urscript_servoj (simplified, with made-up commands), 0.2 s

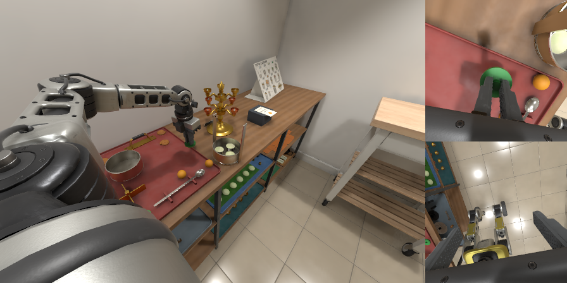R joints 152 34 -119 93 -41 99 -129, 370 -163 1253, 0 0 -100, 0 -100 0, 110. L joints 90 82 -104 88 -91 72 16, 408 509 899, 8 2 -100, 16 -99 0, 12. Torso joints 426. Base. Head 45 38. Camera 101 61 1312, 56 56 -62, 71 -71 0
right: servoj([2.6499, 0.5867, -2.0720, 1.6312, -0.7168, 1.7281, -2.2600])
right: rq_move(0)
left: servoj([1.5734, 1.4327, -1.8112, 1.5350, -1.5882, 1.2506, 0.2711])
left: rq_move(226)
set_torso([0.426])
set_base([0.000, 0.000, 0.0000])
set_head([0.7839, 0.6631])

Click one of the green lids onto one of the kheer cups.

left: servoj([1.6648, 1.3034, -1.8843, 1.5470, -1.5786, 1.2701, 0.4017])
left: rq_move(238)
set_base([0.000, 0.000, -0.0001])
set_head([0.7826, 0.6633])
